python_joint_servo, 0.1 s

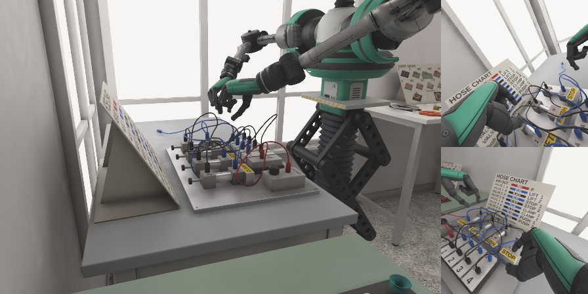R joints 85 69 -105 126 -126 27 -113, 415 -93 151, -7 49 -87, 96 27 7, 15, tips 15 26 124, 15 68 125, 6 43 74, -10 41 66, -22 40 59. L joints -52 118 29 121 -17 -9 123, 482 149 189, 26 -35 -90, -78 47 -41, 14, tips 15 -26 124, 15 -68 125, 7 -43 74, -10 -40 66, -22 -39 60. Torso joints 350. Base. Camera 752 954 365, -28 -91 -31, -96 29 0
right.servo_j([1.484, 1.212, -1.828, 2.206, -2.202, 0.479, -1.967])
right.gripper.move(0.015)
right.move_thumb(0.015, 0.026, 0.124)
right.move_index(0.015, 0.068, 0.125)
right.move_middle(0.006, 0.043, 0.074)
right.move_ring(-0.010, 0.041, 0.066)
right.move_little(-0.022, 0.040, 0.059)
left.servo_j([-0.902, 2.056, 0.514, 2.107, -0.301, -0.156, 2.147])
left.gripper.move(0.014)
left.move_thumb(0.015, -0.026, 0.124)
left.move_index(0.015, -0.068, 0.125)
left.move_middle(0.007, -0.043, 0.074)
left.move_ring(-0.010, -0.040, 0.066)
left.move_little(-0.022, -0.039, 0.060)
torso.move(0.350)
base.move(0.000, 0.000, 0.000)

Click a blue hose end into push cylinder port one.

right.servo_j([1.596, 1.247, -1.835, 2.247, -2.163, 0.594, -2.211])
right.gripper.move(0.014)
right.move_thumb(0.015, 0.025, 0.124)
right.move_index(0.015, 0.068, 0.126)
right.move_middle(0.006, 0.044, 0.073)
right.move_ring(-0.010, 0.041, 0.065)
right.move_little(-0.021, 0.039, 0.060)
left.servo_j([-0.902, 2.057, 0.514, 2.107, -0.301, -0.157, 2.147])
left.move_index(0.015, -0.068, 0.126)
left.move_little(-0.021, -0.039, 0.060)
